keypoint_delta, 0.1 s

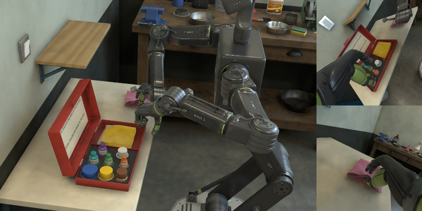R -39 1094 1783, -35 87 35, 0 -37 93, 18, tips 15 30 124, 24 63 126, 6 63 125, -9 40 65, -21 40 56. L 7 911 1294, -7 100 6, 71 10 -70, 40, tips 15 -19 124, 23 -74 125, 6 -75 125, -10 -40 66, -21 -39 60. Base. Camera 1965, 3 53 85, 100 -5 0

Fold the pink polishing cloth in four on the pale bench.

R499499498500502495501498506t500498500i500503500m500503500r500499501l500500502 L500500500503501497497500503t500500500i500501500m500500501r500500500l500500500 B500500500
